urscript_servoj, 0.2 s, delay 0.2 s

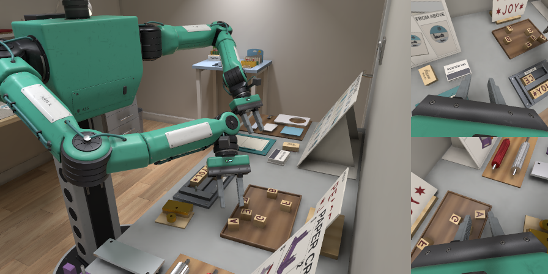R joints 67 4 -87 81 -148 108 117, 636 10 71, 45 -45 -77, -70 -72 0, 38. L joints 87 87 -111 131 -134 39 42, 491 363 123, 60 -22 -77, -35 -94 0, 38. Torso joints 674. Base. Camera 1024 -542 562, -59 69 -41, 77 64 -3
servoj([1.1639, 0.0642, -1.5190, 1.4142, -2.5825, 1.8772, 2.0351]) # right
rq_move(168) # right
servoj([1.5169, 1.5205, -1.9370, 2.2890, -2.3327, 0.6747, 0.7395]) # left
rq_move(167) # left
set_torso([0.674])
set_base([0.000, 0.000, 0.0000])

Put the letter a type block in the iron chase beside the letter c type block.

servoj([1.2075, 0.0518, -1.5510, 1.3317, -2.5008, 1.8781, 2.1175]) # right
servoj([1.5168, 1.5214, -1.9372, 2.2895, -2.3327, 0.6738, 0.7391]) # left
set_base([0.000, 0.000, 0.0001])
